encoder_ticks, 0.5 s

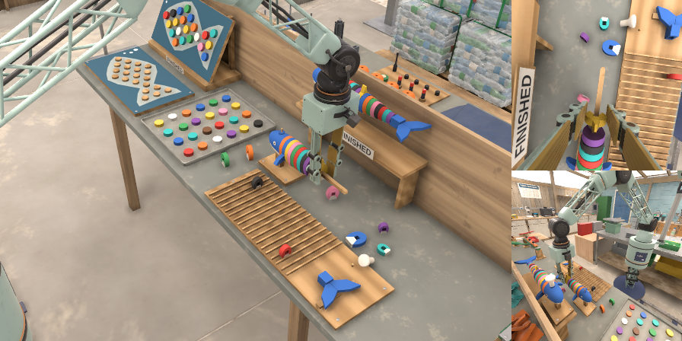R joints 40 55 77 0 48 79, 745 -606 105, 0 0 -100, -87 49 0, 43. Torso joints 187. Base. Camera -346 -917 1027, 70 33 -63, 43 -90 0
2506,2672,2922,2047,2599,2945,43,187,0,0,2048

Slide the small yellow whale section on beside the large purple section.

2490,2669,2930,2052,2598,2957,32,187,0,0,2048
